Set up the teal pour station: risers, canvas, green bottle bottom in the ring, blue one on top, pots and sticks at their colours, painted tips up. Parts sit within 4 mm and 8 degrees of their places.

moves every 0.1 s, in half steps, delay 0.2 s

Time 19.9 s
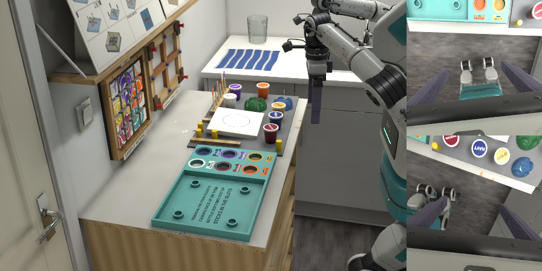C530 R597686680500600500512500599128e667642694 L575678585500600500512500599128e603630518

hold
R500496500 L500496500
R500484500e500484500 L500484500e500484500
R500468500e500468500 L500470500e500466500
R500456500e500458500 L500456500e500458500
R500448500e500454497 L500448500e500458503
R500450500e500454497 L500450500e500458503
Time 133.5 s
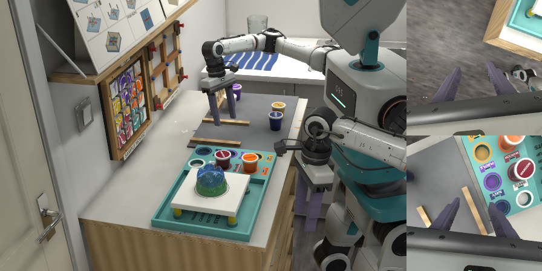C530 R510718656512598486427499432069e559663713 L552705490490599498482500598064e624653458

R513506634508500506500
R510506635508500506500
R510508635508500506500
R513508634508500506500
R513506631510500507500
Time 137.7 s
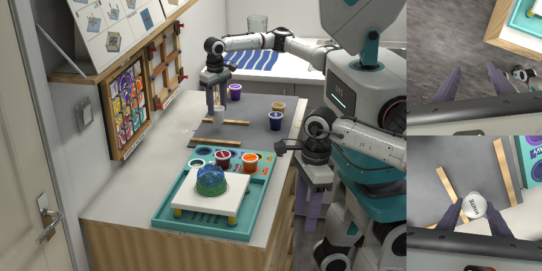C530 R501724683500600501427501432056e567665719 L552705490490600498482500598064e624653458

R466496388
R467498387
R465500387
R465500387
R468498389
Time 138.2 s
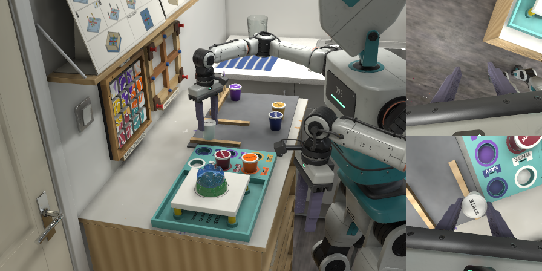C530 R492724652501600501427501432056e547663702 L552705490490600498482500598064e624654458

R469500398e458492414
R473502410
R480508435
R489514460
R493512483
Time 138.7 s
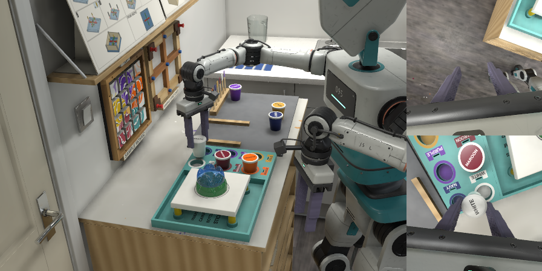C530 R484724626501600501427501432056e534662678 L552705490490599498482500598064e624654458

R497506493
hold
hold
hold
R500504503
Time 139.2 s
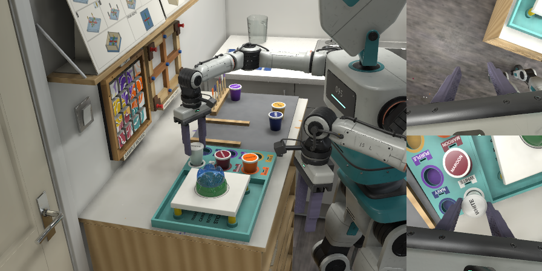C530 R482727618500600500427500432056e532664673 L552705490490600498482500598064e624654458

R500510503
R499520502
R500528500
R500522500
R500512500500500500512
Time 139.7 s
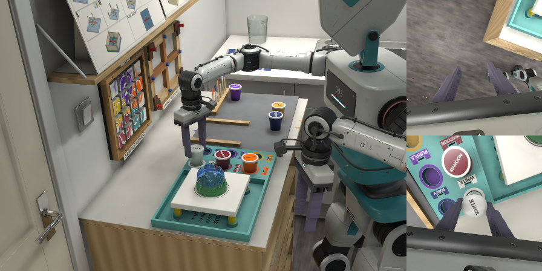C530 R482730618500600500427500432056e533665673 L552705490490600498482500598064e624654458

hold
hold
hold
hold
hold
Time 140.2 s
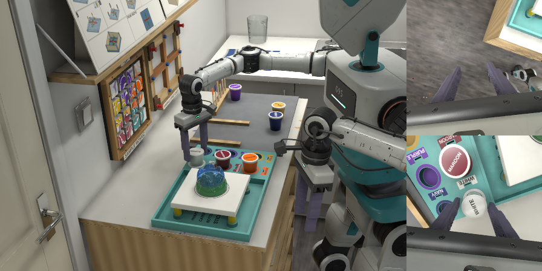C530 R482732618500600500427500432069e533666673 L552705490490599498482500598064e624654458

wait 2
R500476500
R502450501
R509426509
R523420523e510460527
R551446553498500499500e527474570
R578484584497500498500e546498608
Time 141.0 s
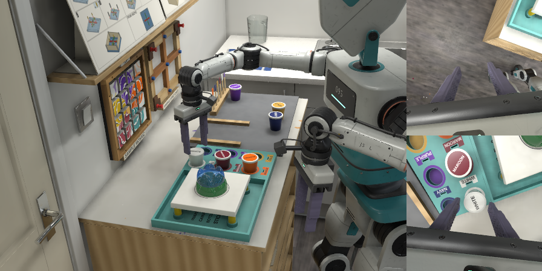C530 R482723619500600500427500432068e533663674 L552705490490600498482500598064e624654458

R592506599e561514619
R595508598498500496500e573510612
R596510597497500493500
R594508596
R596508597498500496500
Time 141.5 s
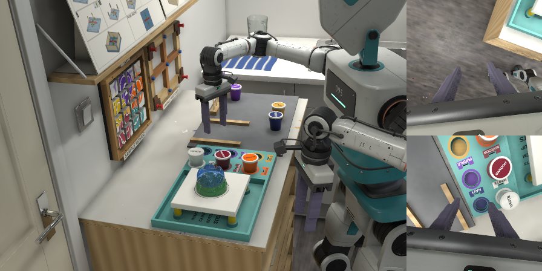C530 R502717640500600498427499432068e547661701 L552705490490600498482500598064e624653458

R595510598498500496500
R595510598499500494500
R596510597499500494500
R596510597498500496500
R595508598498500496500
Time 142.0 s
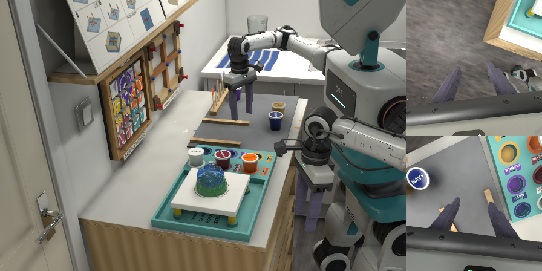C530 R528719666503600496427499432068e576665724 L552705490490600498482500598064e624653458

R595508598499500494500e644516511
R592508594499500494500e639522497
R583510583498500496500e622510486
R570510571e606484482
R549514552e573472480
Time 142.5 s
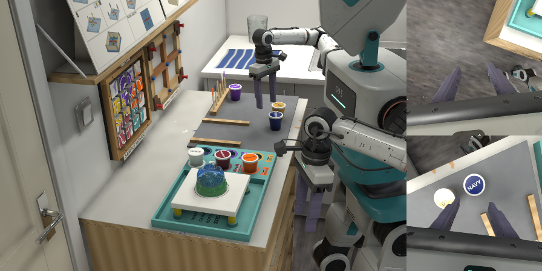C530 R553721692505600493427499432068e616669730 L552705490490600498482500598064e624653458

R527516531e544478487
R513514516501500498500
R504508508
hold
hold
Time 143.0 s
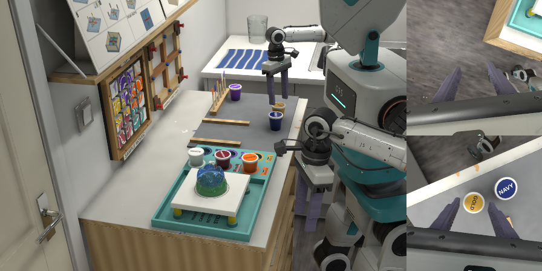C530 R565724704506600493427499432068e634665726 L552705490490600498482500598064e624653458

hold
R500514497
R498528496
R498532499
R497528500
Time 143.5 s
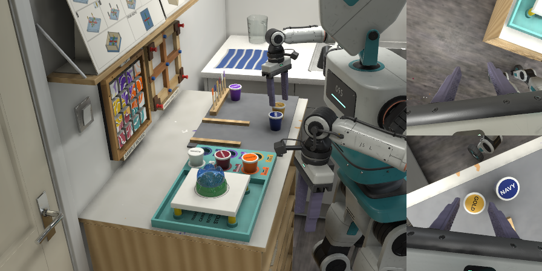C530 R565726705507600493427500432068e634665726 L552705490490599498482500598064e624653458

R500522500
R500514500500500500495
R500506500
hold
hold
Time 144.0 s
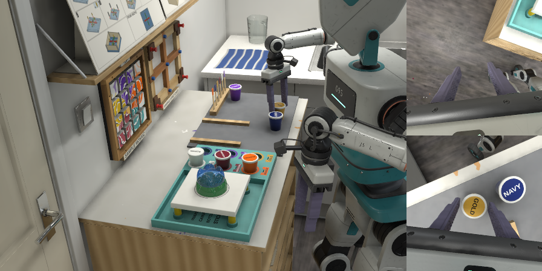C530 R565733704507599493427500432068e634664726 L552705490490600498482500598064e624653458

R500500500500500500495
hold
R500500500500500500495
hold
R500500500500500500495
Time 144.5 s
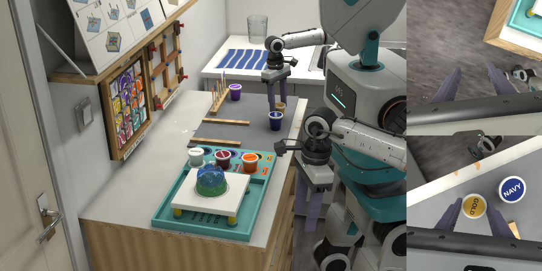C530 R565733704507599493427500432056e633664726 L552705490490600498482500598064e624653458

hold
R500496500
R501476498
R500452497e494504501
R495424487
R488408472500502500500
R478418441500506500500
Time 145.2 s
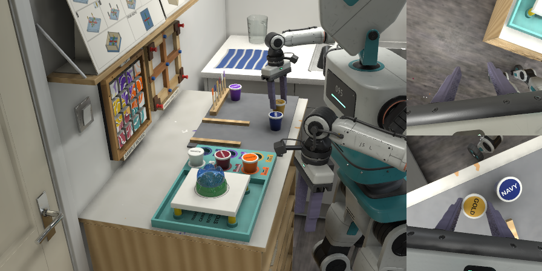C530 R565728704507600493427500432056e633665726 L552705490490599498482500598064e624653458

R466442410498508499500
R456472388498510499500
R453498379498512499500
R454512375498512499500
R452518373497512500500
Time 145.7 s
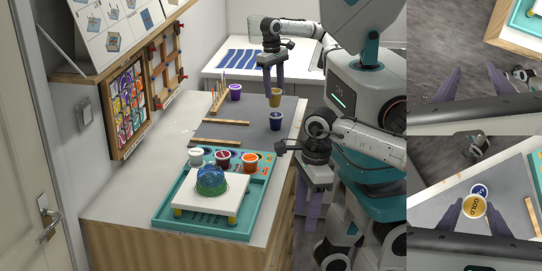C530 R559710689506600493423500436056e614664730 L552705490490599498482500598064e624653458

R451526375497512500500
R452532378499512502500
R452534378499512502500e366520433
R453534379499510502500e378516419
R458532392499510502500
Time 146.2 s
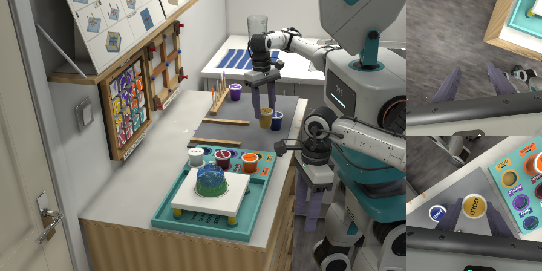C530 R545715652506600492416501445056e573668722 L552705490490599498482500598064e624653458

R465532411499510502500
R475530438
R485526465
R490516486497502500500
R496508495
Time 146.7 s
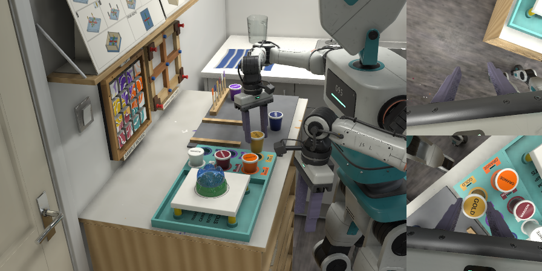C530 R535724626505600492412501452056e548673703 L552705490490600498482500598064e624653458

R498504499
hold
hold
hold
R500502503
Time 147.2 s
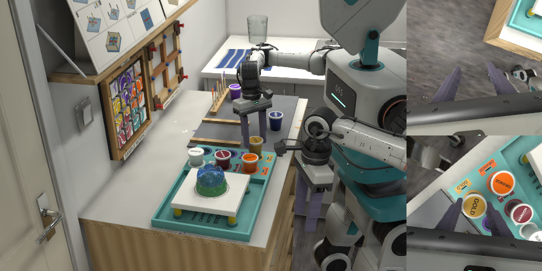C530 R534727624505599491412500453056e548674702 L552705490490600498482500598064e624653458

R500508503
R500520503
R500528500
R500522500
R500510500502500501513
R500504500
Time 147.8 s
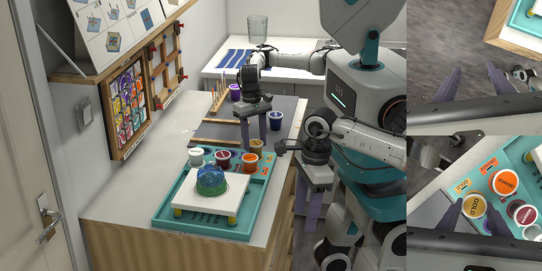C530 R534731624505599491412500453056e548676702 L552705490490600498482500598064e624653458

R500500500500500500500
hold
hold
hold
R500478500
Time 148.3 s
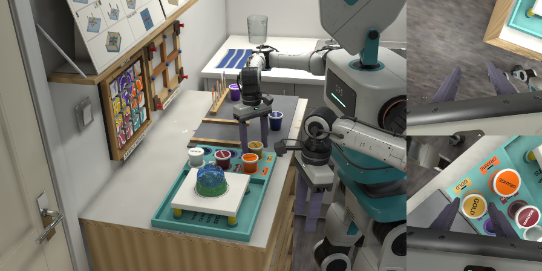C530 R534732624505599491412500453069e548676702 L552705490490600498482500598064e624653458

R499452504
R498436523500498500500
R495436548502498501500
R493460586503496502500
R491488616506492502500
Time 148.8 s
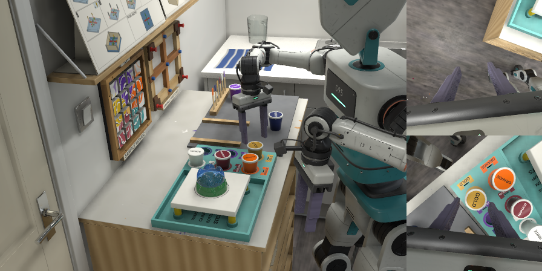C530 R534721628505600491412500452069e549673703 L552705490490600498482500598064e624653458

R491502628506492502500
R491504628505494503500
R489504630505494503500
R489504630506492502500
R489504630506492502500
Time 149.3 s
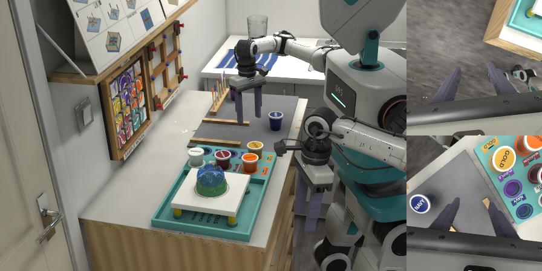C530 R531719660502600495415499447069e570669721 L552705490490600498482500598064e624653458

R488504628507492505500
R489504627507492505500
R491504628508492503500e555492512
R489504630506492502500e546496508
R488504628505492503500e540498506
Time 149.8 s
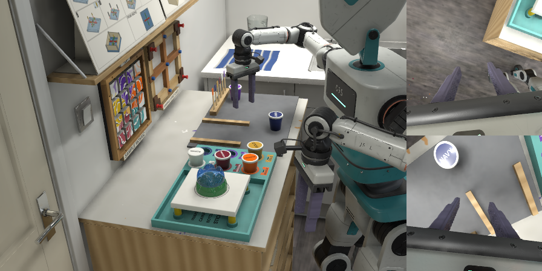C530 R528720695500600500419500441069e593665729 L552705490490599498482500598064e624653458

R488504628507492505500
R488504628507492505500
R489504627507494505500
R489504627507494505500
R488506614505492503500
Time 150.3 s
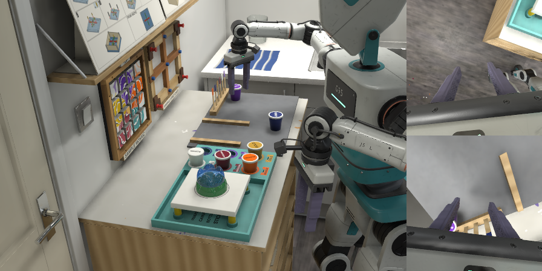C530 R525721731497600504423500436069e602663730 L552705490490599498482500598064e624653458

R489508595505494503500
R490512566505496503500
R492516539
R495514518
R497508508
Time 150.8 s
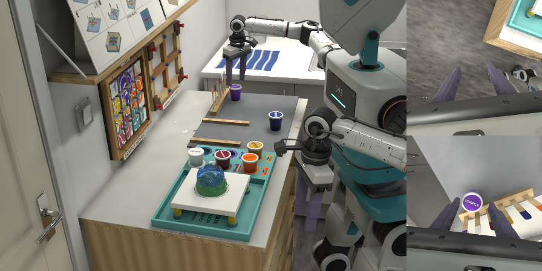C530 R523723756494600506426500432069e600664730 L552705490490599498482500598064e624653458

hold
hold
hold
hold
R500512500
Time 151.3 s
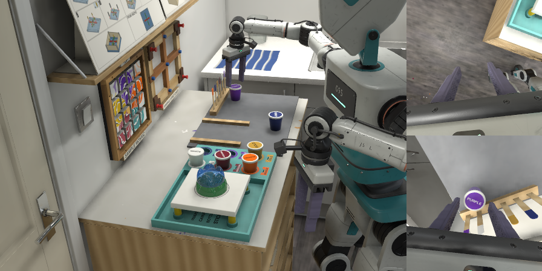C530 R523725758494600507427500432069e599664730 L552705490490600498482500598064e624653458

R498526499
R498532499
R500530500
R500522500
R500514500500500500495
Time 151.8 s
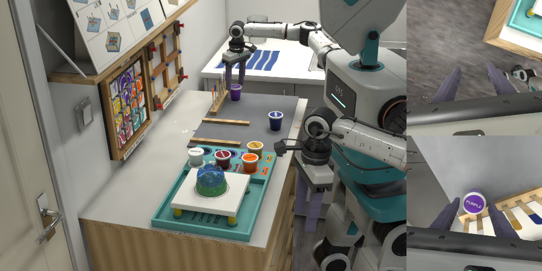C530 R523730758494600507427500432069e599664730 L552705490490600498482500598064e624653458

hold
hold
hold
R500500500500500500495
hold
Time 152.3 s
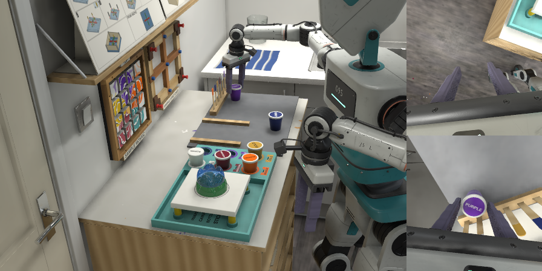C530 R523733758494600507427500432064e599664730 L552705490490600498482500598064e624653458

R500500500500500500495
hold
R500500500500500500495
hold
R501496498
R502476497
R498458489
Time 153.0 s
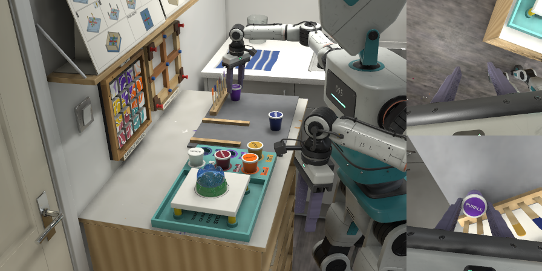C530 R523733758494600507427500432056e599664730 L552705490490600498482500598064e624653458

R493458454500502500500
R491470415500504500500
R491484388500506500500
R488494374500508500500e492508501
R487500369498508499500
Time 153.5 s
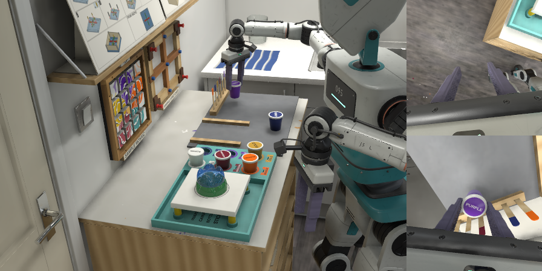C530 R522724745493599508425500434056e600663730 L552705490490600498482500598064e624653458

R486500368497508500500
R486500368497508500500
R488498367498508499500
R488500367498508499500
R487500369498508499500
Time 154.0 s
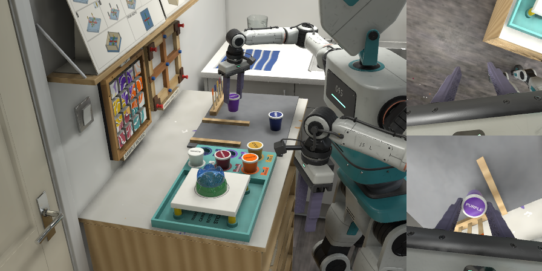C530 R518724709494599508420500440056e594665729 L552705490490600498482500598064e624653458

R487500369498508499500
R487498369500508500500e409510463
R486498370500508500500
R486498370497508500500
R487500369497508500500
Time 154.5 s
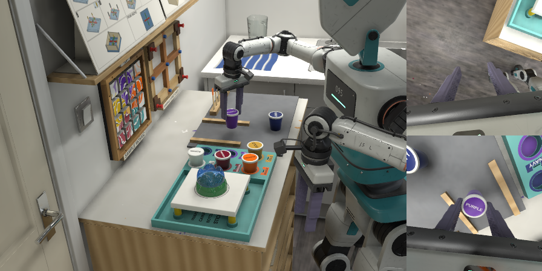C530 R515724677495599509416501445056e572670722 L552705490490600498482500598064e624653458

R488500372500508500500
R489500384500506500500e425494423
R490502403497504500500e444484431
R494508432497504500500e467494457
R497516459
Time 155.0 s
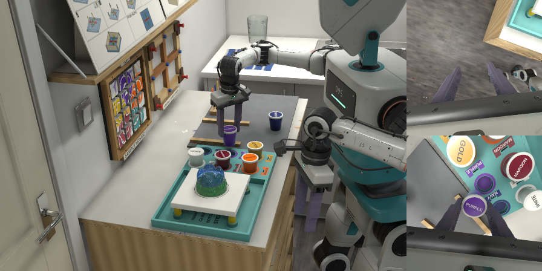C530 R511724639496599510413501452056e547671702 L552705490490600498482500598064e624653458

R497514480
hold
R500502500
hold
hold
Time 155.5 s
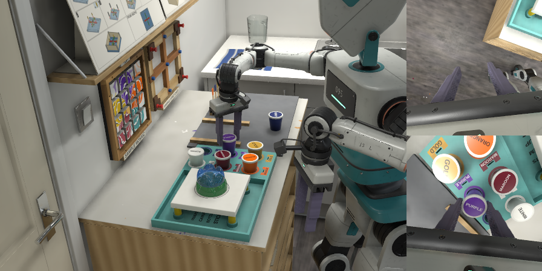C530 R511727631496600509412500453056e542671694 L552705490490600498482500598064e624654458

hold
R500502500
R500508500
R500520500
R500530500
R502522501
R500510500500500500512
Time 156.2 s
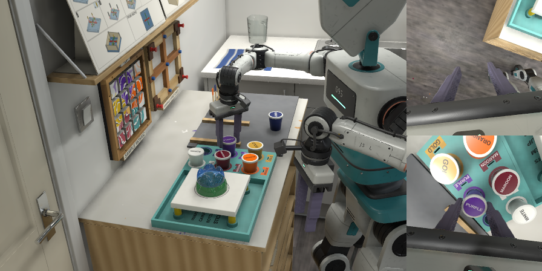C530 R511730631496600509412500453056e542672694 L552705490490600498482500598064e624654458

R500504500
hold
hold
hold
hold
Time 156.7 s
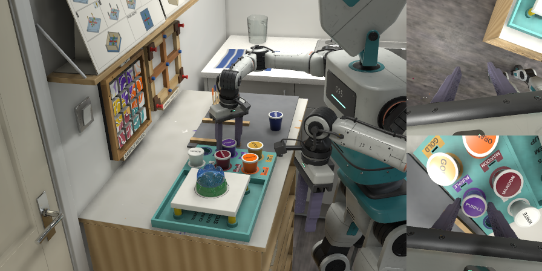C530 R511732631496600509412500453069e542674695 L552705490490600498482500598064e624654458

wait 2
R500476500
R502450501
R507426507e503460510
R521418519496500499500e514454522 Le500496500
R546448549489502495500e545478561
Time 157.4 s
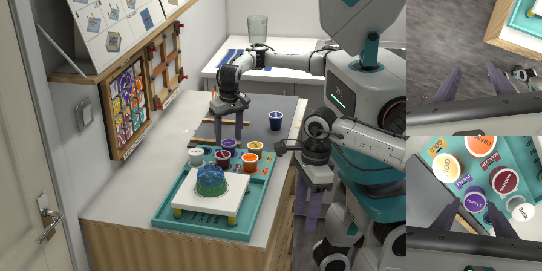C530 R511725632496600509412500453068e542672694 L552705490490600498482500598064e624654458

R572488578484502491500e580502595
R586508590482500490500
R586512590484498488500
R586514590484500488500
R586512590484500488500
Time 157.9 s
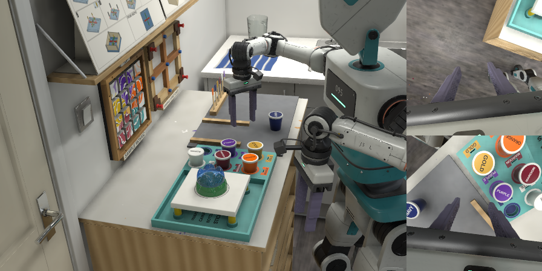C530 R527717649501600496412499453068e558667713 L552705490490600498482500598064e624653458

R588512591484500488500
R585510587482500490500
R577510579484500491500e644486514
R565512568487500491500e610494500
R546516549490500493500
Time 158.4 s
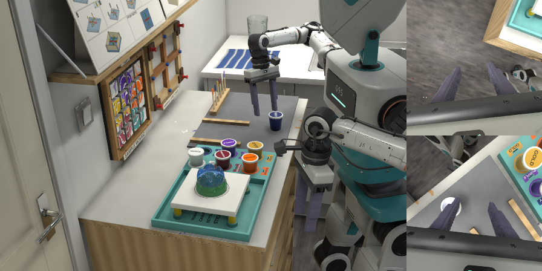C530 R551720673510598480412499453068e600664730 L552705490490600498482500598064e624653458

R527520531
R514516515500500497500
R504508505
hold
hold
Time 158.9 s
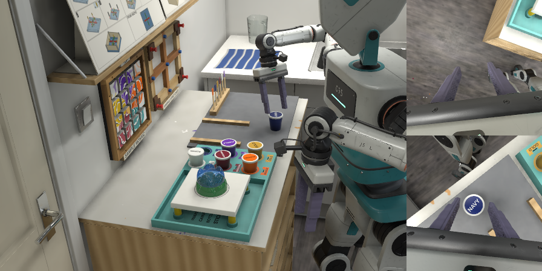C530 R560724682513596474412499453068e620663729 L552705490490599498482500598064e624653458

hold
R500514500
R498528499
R498534499
R501532498
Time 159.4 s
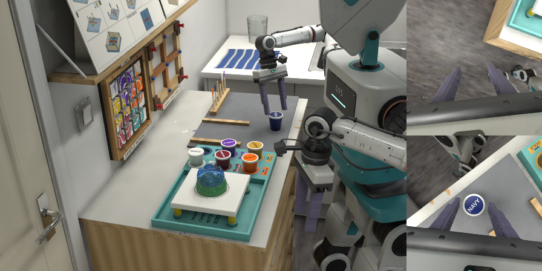C530 R560726682514596474412500453068e620662729 L552705490490600498482500598064e624653458

R500522500
R500514500500500500495
hold
hold
hold
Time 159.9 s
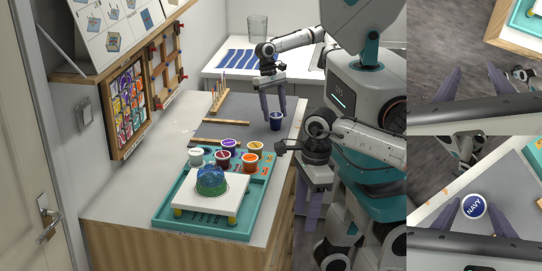C530 R559732682514596474412500453068e619662729 L552705490490600498482500598064e624653458

R500500500500500500495
hold
R500500500500500500495
hold
R498498499
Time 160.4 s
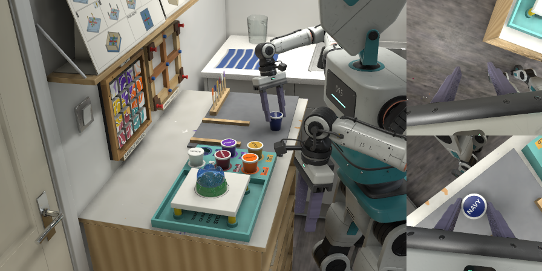C530 R559733682514596474412500453057e619662729 L552705490490600498482500598064e624653458

R487484491
R469472481500500500495
R442472464
R418480450
R403484439
R397484435
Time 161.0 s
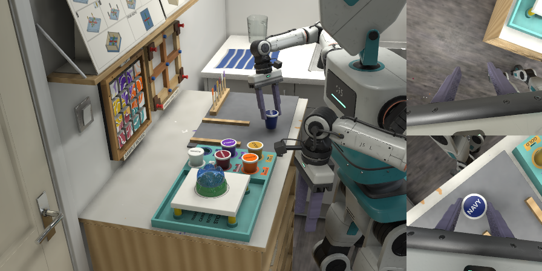C530 R553728678514596474412500453056e610663730 L552705490490599498482500598064e624653458

R395484433
R395486433e379512456
R395486433e388502448
R395486433e396500439
R395488433
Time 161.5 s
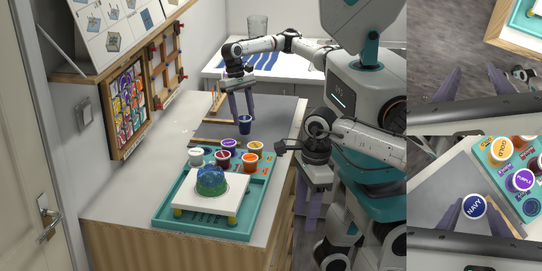C530 R525724660515595474412501453056e575668723 L552705490490599498482500598064e624653458

R396494436
R405504443
R418514450
R444520465
R467522481
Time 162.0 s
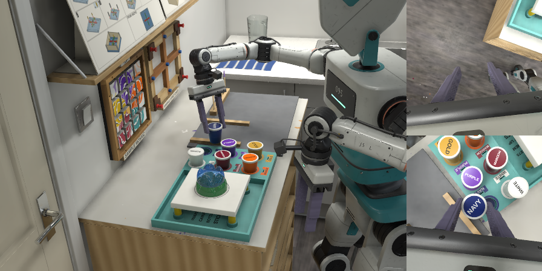C530 R500722644515595474412501453056e548669703 L552705490490599498482500598064e624653458

R483516493
R491508499
hold
hold
hold
